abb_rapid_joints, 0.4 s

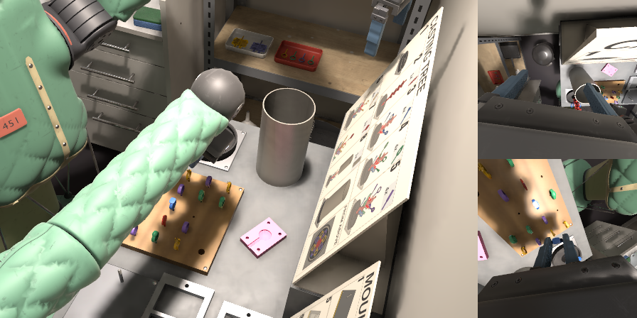R joints 106 21 -89 115 -55 88 2, 507 102 111, -32 0 -95, -95 -4 32, 22. L joints 145 54 -124 94 120 -100 34, 722 416 321, 0 0 -100, 0 -100 0, 110. Torso joints 461. Camera 950 -413 899, -35 55 -76, 81 58 5
T_ROB_R: MoveAbsJ [106.2,21.0,-88.9,115.4,-55.0,88.1,1.6], vmax, fine, tool0;
T_ROB_R: g_MoveTo 21.6;
T_ROB_L: MoveAbsJ [144.6,53.5,-124.3,94.4,120.3,-99.9,34.1], vmax, fine, tool0;
T_ROB_L: g_MoveTo 110.0;
Set_torso [460.7];

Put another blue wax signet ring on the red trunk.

T_ROB_R: MoveAbsJ [101.7,15.6,-82.4,114.0,-66.1,87.8,-32.5], vmax, fine, tool0;
T_ROB_R: g_MoveTo 20.7;
T_ROB_L: MoveAbsJ [144.6,53.5,-124.3,94.5,120.3,-99.9,34.1], vmax, fine, tool0;
